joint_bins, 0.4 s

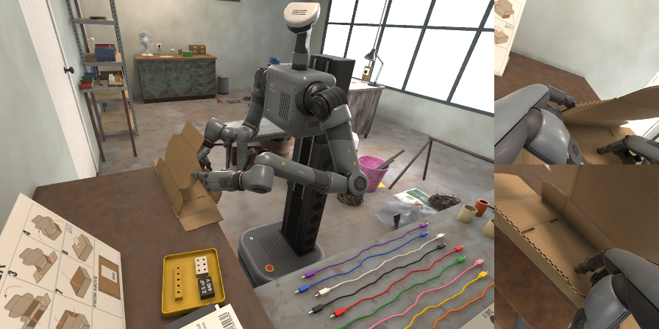R joints 5 16 -42 119 -4 -80 33, 472 -41 14, -1 0 -100, 97 25 -1, 71, tips 17 -13 122, 29 105 124, 6 44 75, -13 40 67. L joints -15 30 0 131 72 -52 35, 473 148 129, 2 -91 -42, -100 -1 -1, 71, tips 17 13 122, 29 -106 123, 6 -44 75, -13 -40 67. Torso joints 653. Base. Camera 687 891 614, -38 -78 -49, -91 41 4

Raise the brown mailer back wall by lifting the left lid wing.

128 128 128 127 128 128 128 183 128 128 128 128 128 128 128 128 128 128 128 128 107 125 126 136 130 134 114 185 128 128 128 128 128 128 128 128 128 128 128 128 128 128 128 128
